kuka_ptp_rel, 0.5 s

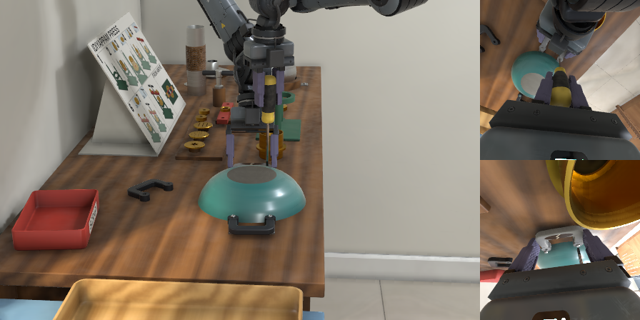R joints 12 31 -119 77 30 -22 38, 69 -101 23, 26 43 -87, -86 51 0, 85. L joints -11 4 -88 91 75 -78 93, 54 -59 178, 1 0 -100, -99 17 -1, 30. Torso joints 739. Base. Camera 904 1323 643, -46 -82 -35, -87 49 -1

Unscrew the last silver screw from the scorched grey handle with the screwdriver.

R: PTP_REL {A1 -0.02, A2 0.06, A3 -0.02, A4 0.02, A5 0.02, A6 0.02, A7 0.00}
R: GRIP(74.9)
L: PTP_REL {A1 7.14, A2 6.17, A3 -4.73, A4 5.11, A5 -28.19, A6 -5.39, A7 -25.91}
L: GRIP(0.2)
SET_base({forward 0.3, left -0.2, turn_left 0.00})
